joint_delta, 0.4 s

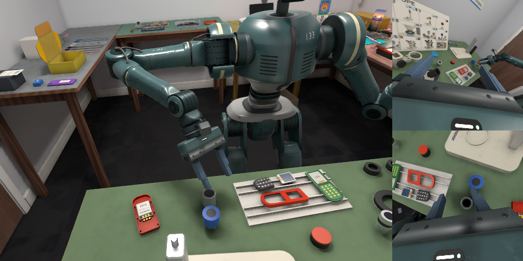R joints 105 85 -113 127 -102 46 14, 438 -286 106, 52 32 -79, 52 -85 -1, 60. L joints 10 32 39 140 -86 84 3, 365 249 292, 67 -72 -19, -67 -69 25, 110. Torso joints 432. Base. Camera 871 -359 567, -82 5 -58, 10 99 -5

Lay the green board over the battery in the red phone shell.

R552448443464665475258500 L499502500500501498500500 B500500500
